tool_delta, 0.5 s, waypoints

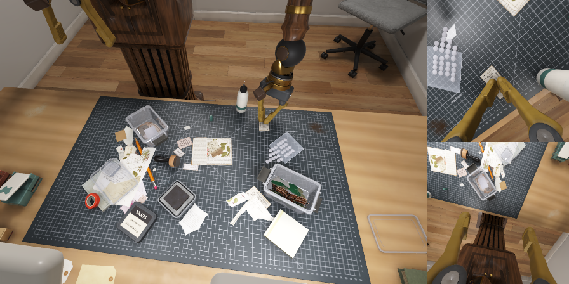R -287 264 435, 0 100 0, -99 0 12, 100. L 149 532 415, -16 95 -25, -84 0 54, 0. Camera 550, -2 85 53, 100 3 0

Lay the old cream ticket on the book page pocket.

R500500500500500500500 L470500493500500500500
